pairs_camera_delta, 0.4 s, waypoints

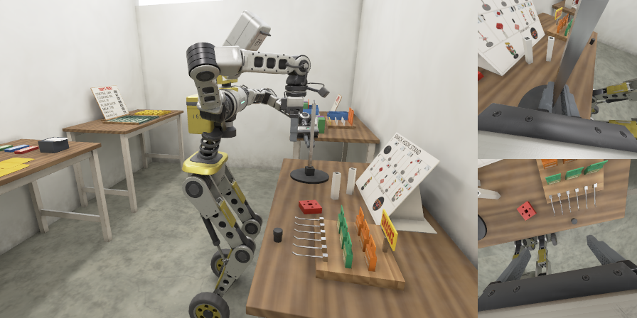R 180 -84 917, 1 95 31, -21 30 -93, 110. L 369 -71 1452, 1 74 -67, -100 1 -1, 15. Base. Camera 1277, -1 -95 -31

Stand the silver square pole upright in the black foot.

R: position x=+0 y=+0 z=+0 | L: position x=+1 y=+6 z=+2 rotation rx=-0.1 ry=+0.0 rz=-0.1 grip=-15 | base forward=+0 left=+0 turn_left=+0.0
